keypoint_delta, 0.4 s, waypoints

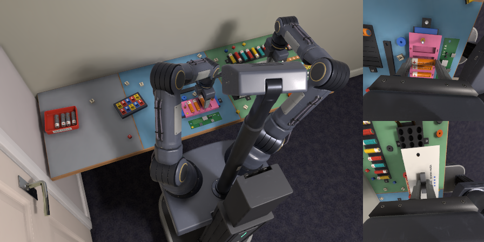R 431 1005 903, 0 100 0, 35 0 -94, 13. L 144 1148 807, 0 100 0, 35 0 -94, 62. Base. Camera 1202, 3 86 51, 100 -4 0

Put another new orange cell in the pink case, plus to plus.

R500500500504500489496500512 L500519501495500510504500488 B500500500
